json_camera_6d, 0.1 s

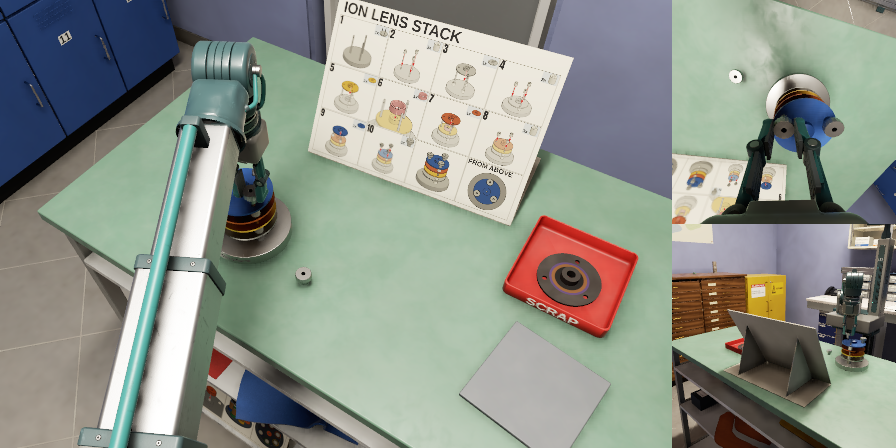R -136 -56 931, 2 62 78, -95 -22 21, 25. Camera 845, -3 -62 -78
{"arm": {"position": [-0.136, -0.056, 0.931], "rotation": [-0.304, 0.752, -0.585, -0.952, -0.225, 0.207], "gripper": 0.025}}

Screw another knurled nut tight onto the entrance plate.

{"arm": {"position": [-0.135, -0.052, 0.936], "rotation": [-0.305, 0.752, -0.584, -0.952, -0.225, 0.207], "gripper": 0.000}}
